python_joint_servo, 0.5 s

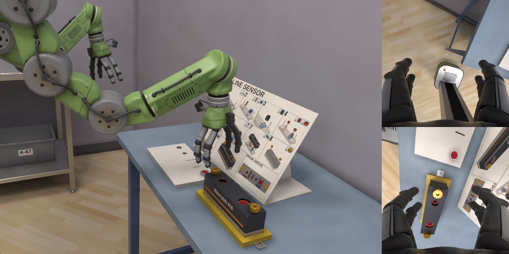R joints 17 11 29 80 116 153 85, 534 -335 133, 9 -2 -100, 97 24 8, 105, tips 18 -60 147, 18 61 147, -18 60 147, -18 -60 147. L joints 31 -35 78 80 124 157 -166, 406 336 192, 19 -10 -98, 28 -95 15, 126, tips 18 74 147, 18 -74 147, -18 -74 147, -18 74 147. Torso joints 829. Base. Camera -14 -1125 598, 46 80 -38, 88 -47 6
right.servo_j([0.296, 0.189, 0.506, 1.398, 2.028, 2.663, 1.486])
right.gripper.move(0.105)
right.move_thumb(0.018, -0.060, 0.147)
right.move_index(0.018, 0.061, 0.147)
right.move_middle(-0.018, 0.060, 0.147)
right.move_ring(-0.018, -0.060, 0.147)
left.servo_j([0.537, -0.603, 1.363, 1.392, 2.159, 2.744, -2.892])
left.gripper.move(0.126)
left.move_thumb(0.018, 0.074, 0.147)
left.move_index(0.018, -0.074, 0.147)
left.move_middle(-0.018, -0.074, 0.147)
left.move_ring(-0.018, 0.074, 0.147)
torso.move(0.829)
base.move(0.000, 0.000, 0.000)

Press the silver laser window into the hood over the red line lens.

right.servo_j([0.108, 0.080, 0.377, 1.618, 2.351, 2.147, 1.243])
right.gripper.move(0.072)
right.move_thumb(0.018, -0.047, 0.147)
right.move_index(0.018, 0.039, 0.140)
right.move_middle(-0.018, 0.038, 0.139)
right.move_ring(-0.018, -0.039, 0.139)
